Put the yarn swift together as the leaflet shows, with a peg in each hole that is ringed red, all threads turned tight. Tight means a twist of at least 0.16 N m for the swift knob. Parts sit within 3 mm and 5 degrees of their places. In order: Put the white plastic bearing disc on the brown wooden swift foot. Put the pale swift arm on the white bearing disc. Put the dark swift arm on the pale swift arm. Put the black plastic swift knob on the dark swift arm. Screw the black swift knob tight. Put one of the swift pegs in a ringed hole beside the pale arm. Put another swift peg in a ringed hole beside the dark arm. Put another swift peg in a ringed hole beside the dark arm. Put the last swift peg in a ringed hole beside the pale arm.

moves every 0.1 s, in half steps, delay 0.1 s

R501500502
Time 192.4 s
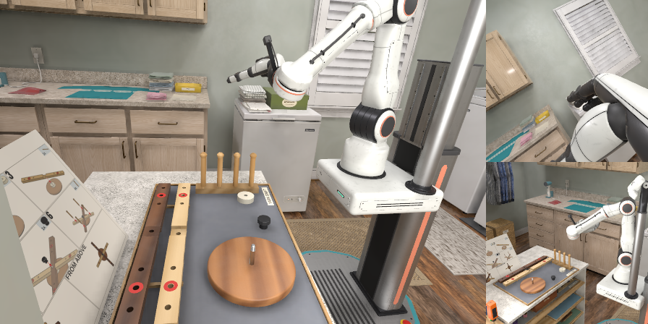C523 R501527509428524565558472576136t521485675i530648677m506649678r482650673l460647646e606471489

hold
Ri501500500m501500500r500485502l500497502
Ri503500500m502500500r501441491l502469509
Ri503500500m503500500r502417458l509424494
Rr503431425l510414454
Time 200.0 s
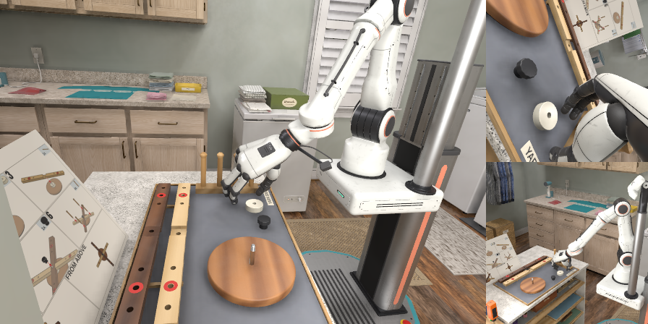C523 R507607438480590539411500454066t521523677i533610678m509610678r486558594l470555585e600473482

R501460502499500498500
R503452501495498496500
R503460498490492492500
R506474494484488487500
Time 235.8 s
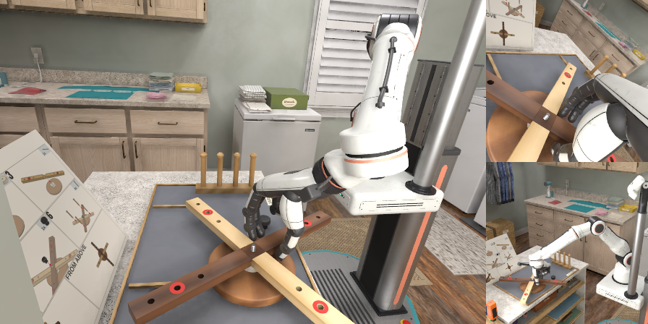C523 R517599373492600502436493576051t521530676i534602678m510602678r486557590l470555580e587495437

R501486502r500500503
R501476504498500501500
R502470511494500502500m499500500l500500501
R502470518487502506500
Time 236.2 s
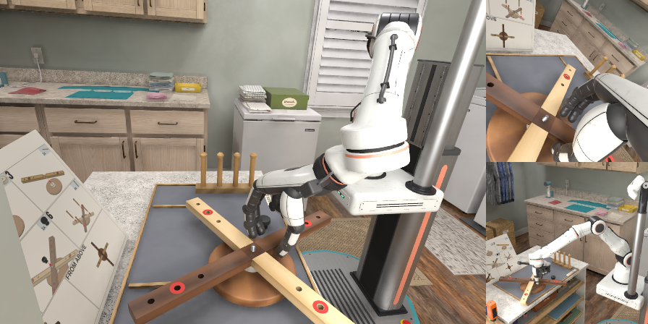C523 R517597373492600502435493576050t521531676i534602678m510602678r486557593l470555584e587494438

R501474528480502510500
R504482538475504514500
R504488557473506513500
R505494573474508512500
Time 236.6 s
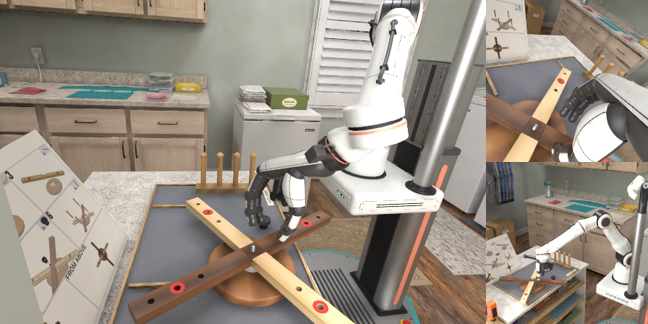C523 R517592379483598486437501578050t521531676i534602678m509602678r486557594l470555585e593483453

R503500592483510507500
R500506595494510499500
R499514587506510491500
R497522569515508486500
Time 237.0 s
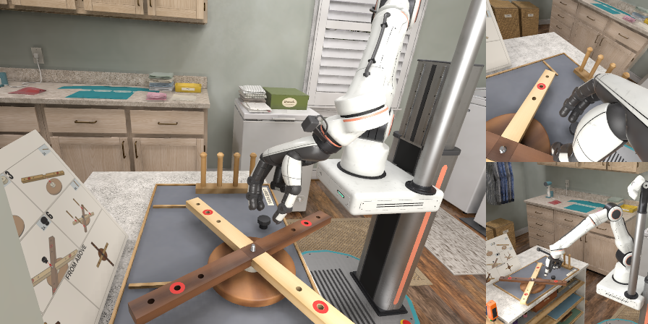C523 R517592398480595477443508582050t521531676i534602678m509602678r486557594l470555585e597476467

R495524537521504481500
R495526510526502478500
R496522498523502480500
R498522497519500485500
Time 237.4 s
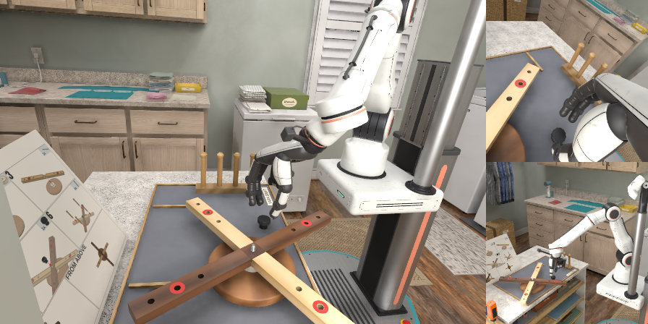C523 R517598405493599492446503584050t521531676i534602678m509602678r486557594l470555585e591480459

R497522499512500490500
R498526501506500494500
R501526502
R501520502
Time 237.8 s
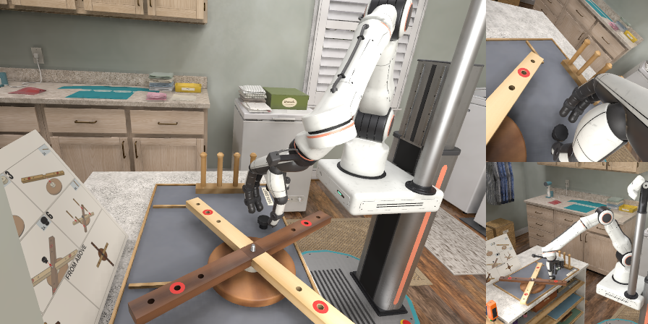C523 R517604405500600500446500584050t521531676i534602678m509602678r486557594l470555585e587484454

R501510502
R501500502500500500500
hold
R501498502
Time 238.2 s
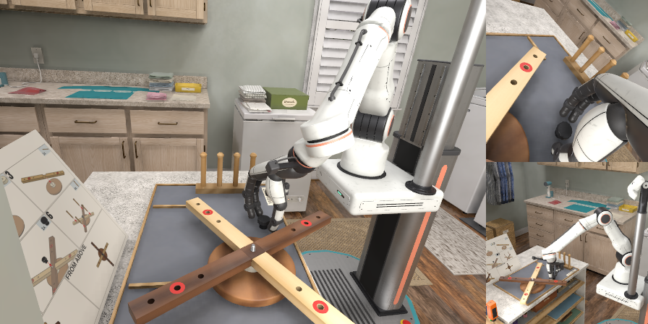C523 R517606405500600500446500584050t521531676i534602678m509602678r486557594l470555585e587484453

Rt500502500i500497500m500497500
Rt500504500i500494500m500495500
Rt500504500m500495500
R500500500t500504500i500494500m500495500
Rt500503500i500494500m500495500
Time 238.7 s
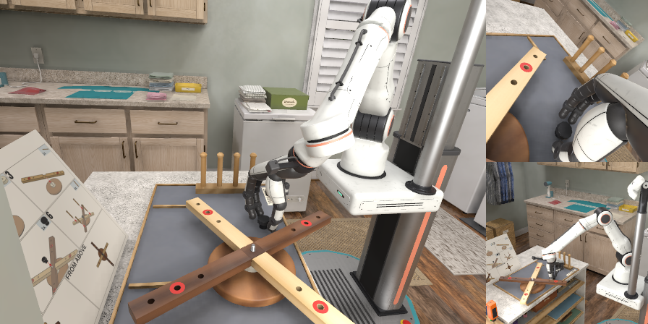C523 R517606405500600500446500584042t521534676i534597678m509598678r486557594l470555585e586484453

Rt500503500i500494500m500495500
Rt500503500i500494500m500495500
Rt500504500i500494500m500495500
Rt500504500i500494500m500495500
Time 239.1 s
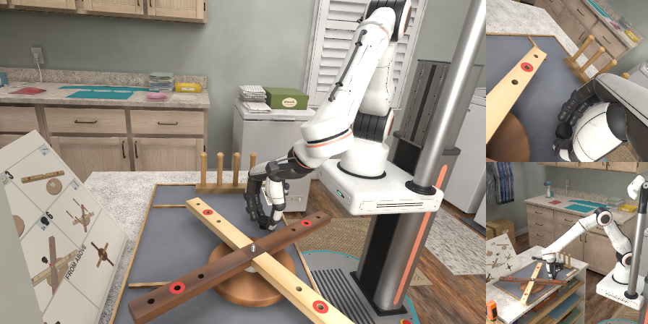C523 R517606405500600500446500584031t522538676i534589678m508591678r486557594l470555585e586485453

Rt500504500i500494500m500495500
Rt499500500i500498500m500499500
Rt501513497i499494498m500494497r500500498l501501498
R501496502t502525492i498489495m500489494r500500496l501501496
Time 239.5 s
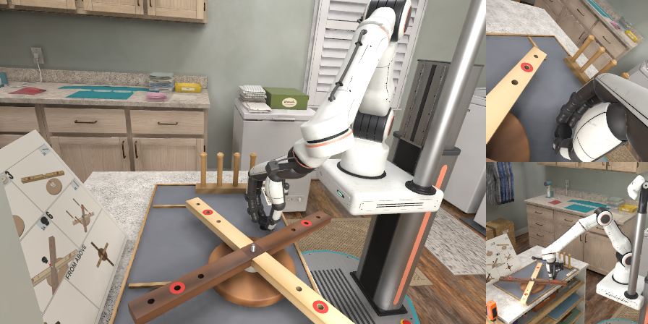C523 R517606405500600500446500584026t521539677i534584679m509588679r486557594l470555585e586485453

R501486502t503535488i497485494m499484493r500500496
R501474502500498500500t503533489r500500496l501501496
R499464496500488500500t502526492i497487496m500487495r500500496l501501496
R498462489501476502500t502522494i498489497m500488495r499500496
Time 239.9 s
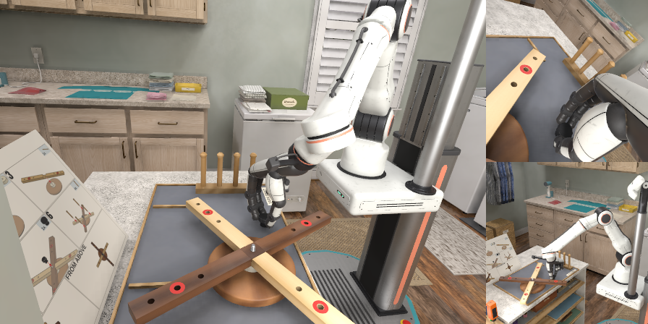C523 R517602405500600500445500583022t522543676i534583678m508588678r486557589l470557580e588483455

R496468483501460502500t502524493i498488496m500487495r499501496l500500497
R496478476500448500500t502527491i497487495m500485494r500501496l500500497
R496480472500442500500t503531490i497485494m500484493r500501496l500501497
R496482472498440501500t503532489m499483492r500501497l500501497
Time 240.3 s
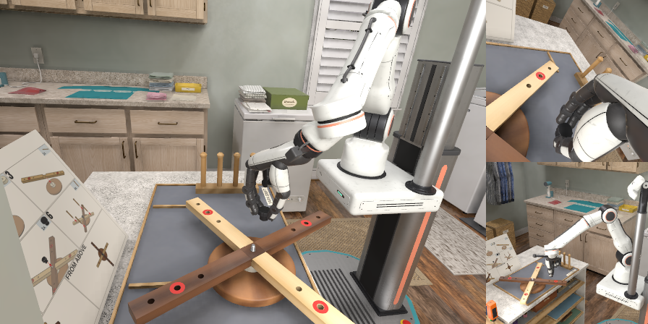C523 R515597400500600501420500561022t522542676i534583678m509588678r486558583l470557575e593479461

R494480473498438501500r499501497
R494480473498436501500r499502498l500501498
R495480470498436501500
R495480470498438501500
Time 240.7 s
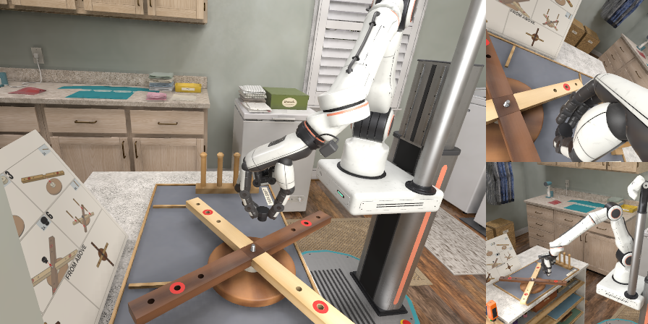C523 R514593393500600501401500517022t522542676i535582678m508588678r486559580l469559573e596476469

R493478471498438501500m500483493r500502499
R495480474497440499500
R495482474497444499500
R495484477496448501500
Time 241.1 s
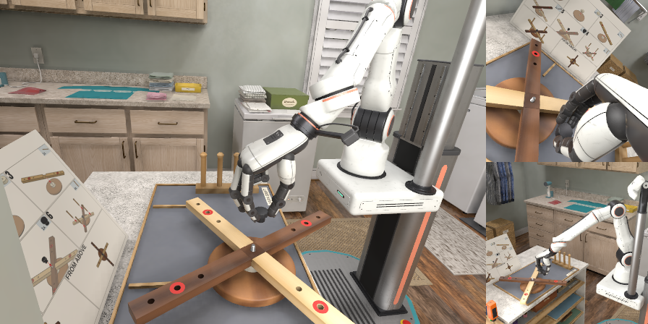C523 R513589387500600502404501471022t522542676i535582678m508588678r486561579l469559572e597474474

R496484479496454501500
R495484482497460499500
R496486483497464499500
R496488486497466499500
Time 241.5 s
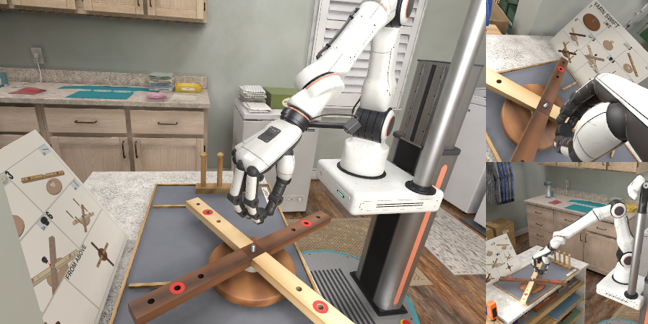C523 R512587381500600502420501440022t522542676i535582678m508588678r486561579l469559572e596474475

R496488486497468499500
R495488484496468498500
R497488485498466497500
R496488483497466499500
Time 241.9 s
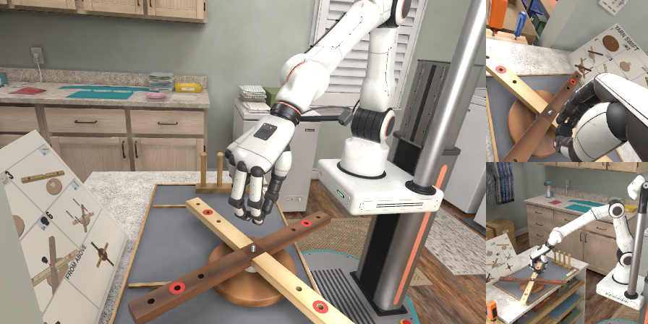C523 R511584378500600501438501422022t522542676i535582678m508588678r486561579l469559572e593475474

R497486481497462499500
R497486481499458498500
R495484477498452497500
R495482474498444497500
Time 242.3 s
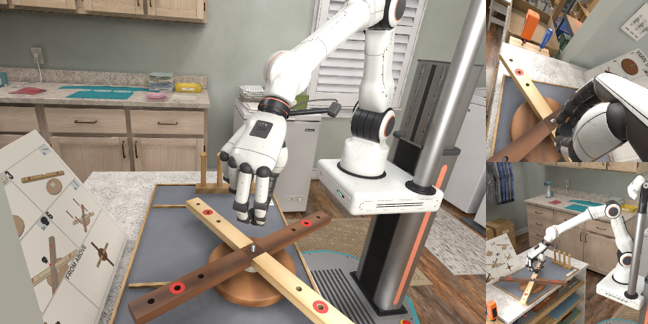C523 R510582374499600502465501406022t522542676i535582678m508588678r486561579l469559572e587478470

R494482473498442497500
R496484472498442497500
R496498476498450497500
R496522483499464498500
